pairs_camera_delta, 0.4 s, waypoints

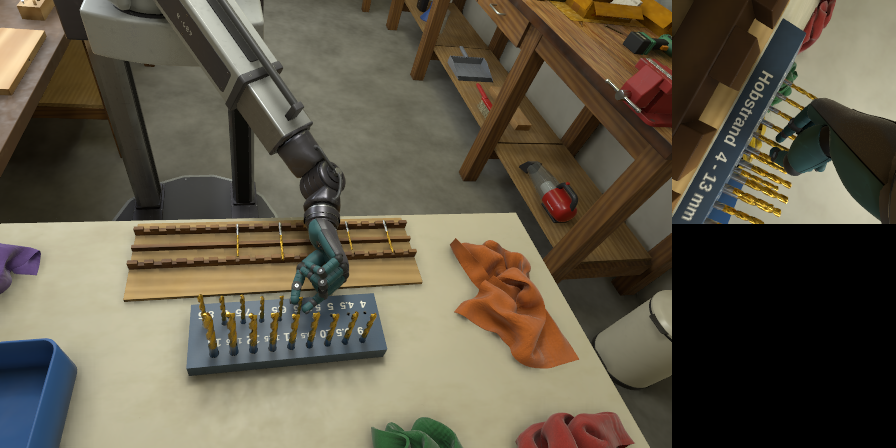R -56 124 664, -60 68 -42, 80 51 -32, 0, tips 20 37 122, 21 62 123, 6 29 74, -9 26 81, -17 28 71. Base. Camera 1468, 15 -64 -75

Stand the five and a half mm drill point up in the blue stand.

position x=+12 y=-20 z=+2 rotation rx=+13.1 ry=+0.0 rz=-4.0 thumb thumb_x=+1 thumb_y=+0 thumb_z=+0 index index_x=+0 index_y=+0 index_z=+0 middle middle_x=+0 middle_y=+0 middle_z=+0 ring ring_x=+0 ring_y=+0 ring_z=+0 little little_x=+0 little_y=+0 little_z=+0 | base forward=+0 left=+0 turn_left=+0.0
